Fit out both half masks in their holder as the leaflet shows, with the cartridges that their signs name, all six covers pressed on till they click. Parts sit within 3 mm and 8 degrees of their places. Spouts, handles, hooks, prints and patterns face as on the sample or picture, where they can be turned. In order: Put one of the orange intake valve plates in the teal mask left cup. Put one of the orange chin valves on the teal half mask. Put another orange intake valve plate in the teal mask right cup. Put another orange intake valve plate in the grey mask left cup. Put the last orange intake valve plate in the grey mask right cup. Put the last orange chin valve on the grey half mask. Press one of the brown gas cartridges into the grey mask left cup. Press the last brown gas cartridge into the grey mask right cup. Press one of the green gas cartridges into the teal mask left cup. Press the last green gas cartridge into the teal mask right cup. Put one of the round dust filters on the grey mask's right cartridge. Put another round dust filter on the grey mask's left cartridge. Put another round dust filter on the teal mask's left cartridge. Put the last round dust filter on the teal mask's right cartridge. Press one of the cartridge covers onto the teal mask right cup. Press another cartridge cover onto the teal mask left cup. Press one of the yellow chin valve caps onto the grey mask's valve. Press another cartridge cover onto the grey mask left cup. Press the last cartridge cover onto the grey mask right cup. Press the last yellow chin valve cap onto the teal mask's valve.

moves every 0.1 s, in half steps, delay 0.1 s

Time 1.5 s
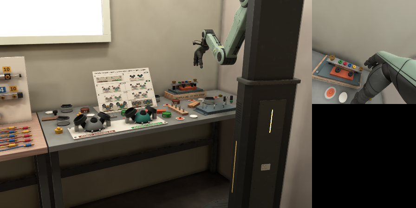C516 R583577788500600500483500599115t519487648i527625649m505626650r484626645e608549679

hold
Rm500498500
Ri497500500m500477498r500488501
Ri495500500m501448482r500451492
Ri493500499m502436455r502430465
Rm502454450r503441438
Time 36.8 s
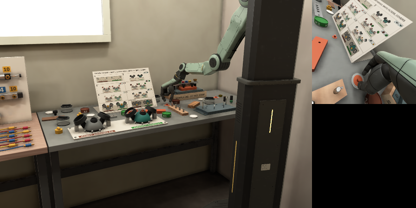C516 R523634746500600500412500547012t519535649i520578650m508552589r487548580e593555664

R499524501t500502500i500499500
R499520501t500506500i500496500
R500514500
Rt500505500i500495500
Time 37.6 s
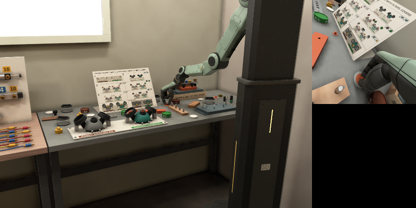C516 R522639746500600500412500547000t519543649i521572650m508552589r487548580e592554666

Rt501505498i501495498m500500499r500500499
R501498499t501507498i501494498m500499496r500500496
R501490499
R500478500m500500496r500500496
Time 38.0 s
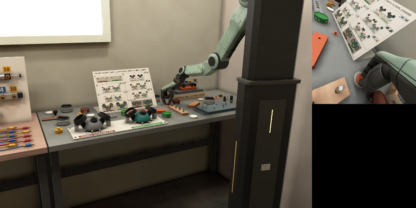C516 R523639746500600500412500547000t519543649i521571650m508552587r487548577e592554666

R499468501m500500496r500500497
R500466500m500500496r500500497
R500472500m500500496r500501497
R500484500
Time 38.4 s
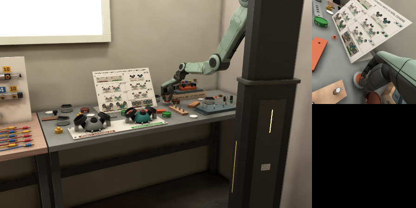C516 R523632746500600500412500547000t519544649i521571650m508552582r487548573e593555664

Rm500501498r500501498
hold
hold
R500488503
R498476504500502500500
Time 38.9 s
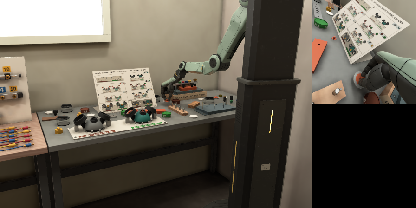C516 R522631746500600500412500547000t519544649i521571650m508553580r487549571e593556664

R495460513500504500500
R494444520499508499500
R489428529497516497500
R486422532497522497500
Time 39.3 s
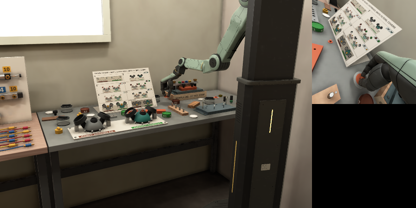C516 R522622749500600500413500550000t519544649i521571650m508553580r487549571e593555664

R486418535499524496500
R486418535497526494500
R485416536497526494500
R485418536499524496500
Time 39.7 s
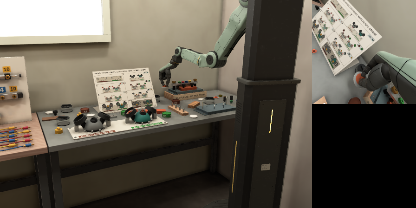C516 R519604756503600498424504565000t519544649i521571650m508553580r487549571e588551669

R488426531499516496500
R491436525500510497500
R494452517
R498470507
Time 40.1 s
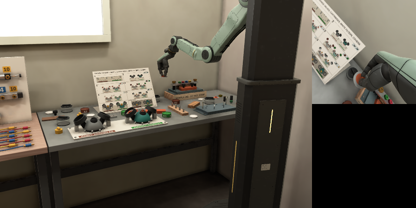C516 R516588763505600496434506575000t519544649i521571650m508553580r487549571e583544675

R499486501
hold
hold
hold
